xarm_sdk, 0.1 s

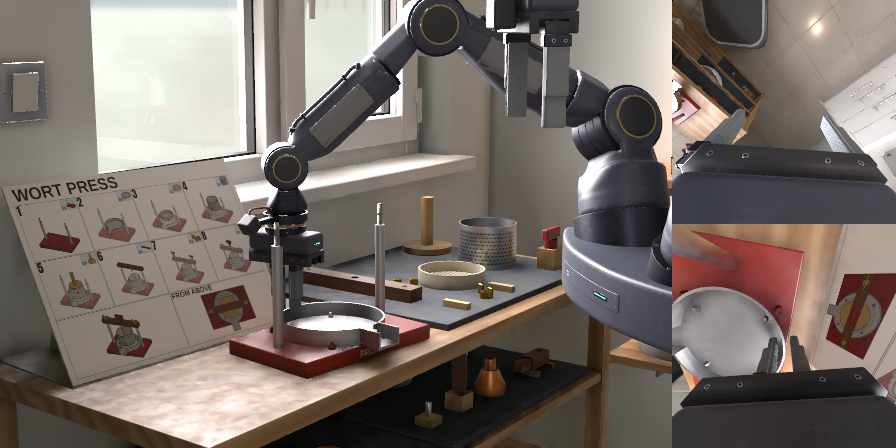R 591 -191 53, 0 1 -100, 79 -61 -1, 18. L 393 423 406, 0 0 -100, 0 100 0, 110. Base. Camera 707 1430 490, -12 -98 -18, -99 12 -1
right.set_servo_cartesian([590.6, -191.4, 52.5, -179.5, -0.2, 52.3])
right.set_gripper_position(137)
left.set_servo_cartesian([393.1, 422.9, 405.9, -179.9, -0.1, 180.0])
left.set_gripper_position(850)
base.move(0.0, 0.0, 0.0)

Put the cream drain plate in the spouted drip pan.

right.set_servo_cartesian([588.3, -192.5, 82.9, -179.5, -0.2, 52.8])
right.set_gripper_position(214)
left.set_servo_cartesian([393.0, 422.9, 406.0, -180.0, -0.1, 180.0])
base.move(0.0, 0.1, 0.0)
